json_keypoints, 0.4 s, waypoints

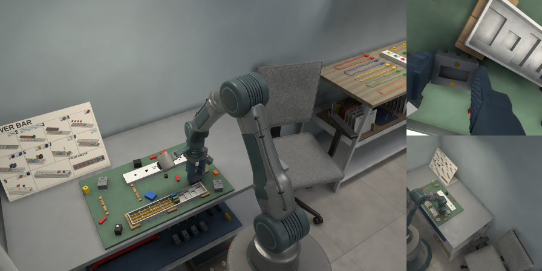R 495 11 844, -2 13 -99, -14 98 13, 47. Base. Camera -285 532 1862, 62 -46 -64, -59 -81 1
{"arm": {"points": [497.9, -4.2, 962.5, 500.2, -21.6, 839.2, 490.8, 44.1, 847.9]}, "base": [0.0, 0.0, 0.000]}

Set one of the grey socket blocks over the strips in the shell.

{"arm": {"points": [496.9, 3.3, 994.5, 499.4, -9.6, 871.7, 488.7, 47.3, 879.4]}, "base": [0.2, -0.2, 0.000]}
